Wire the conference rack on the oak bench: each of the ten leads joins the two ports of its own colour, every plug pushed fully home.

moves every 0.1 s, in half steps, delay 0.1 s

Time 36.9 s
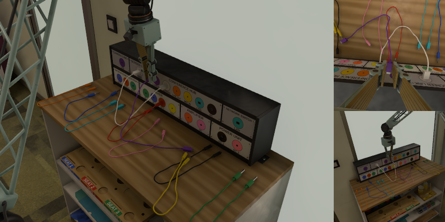C533 R479651541510599506435502576016e433513439

R509526527
R511512511504498502500
hold
R502500500
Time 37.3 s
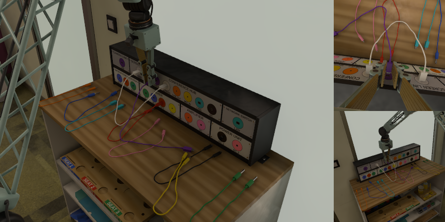C533 R479658548508599507432500573016e434518444

hold
hold
hold
R502500502
R505500506
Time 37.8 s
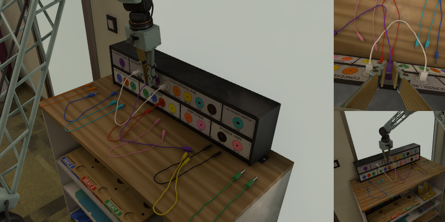C533 R479658548509599508432500573016e434518444

R507500507
R509500507
R511498511502500498500
R515500515
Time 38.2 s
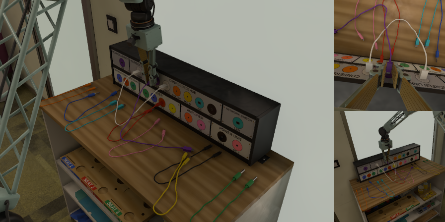C533 R480658549508599508432500573016e435519445

R520500520506500495500
R524500524507498493500
R524500524
R518500518
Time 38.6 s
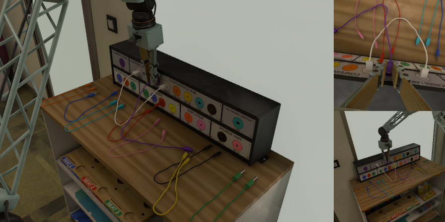C533 R481658550509599508432500573016e436520446

R507500507504500498500
R496500498502500500500
R496500496500500500500
hold
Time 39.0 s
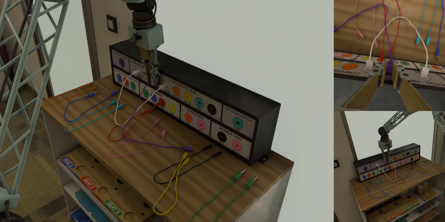C533 R482658551509599508432500573016e436519446

hold
R500500496500500500510
hold
hold
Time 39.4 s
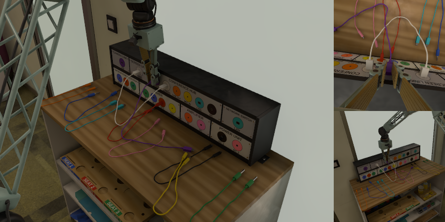C533 R482658550509599508432500573016e436519446

hold
R498498500
R494482497500504498500
R493466493500508498497
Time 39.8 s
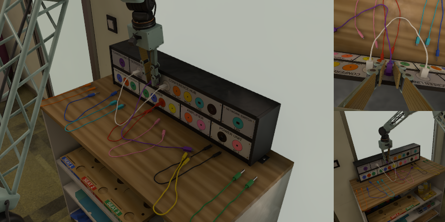C533 R481657550509599508432500573027e435519445

R497458486502516496500
R506468475501524492500
R517480450501526492500
R533490427501526492500
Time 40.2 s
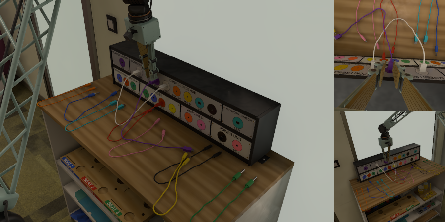C533 R481650547513599508441501581024e432515441

R542500412501528492500
R542508410499532490500
R540518414499534488500
R538532416499536488500
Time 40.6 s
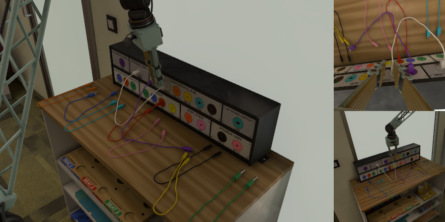C533 R489650529521598507460502592024e431508429

R537546420499534488500
R535556424499534488500
R535560424499534488500
R535560424499536488500
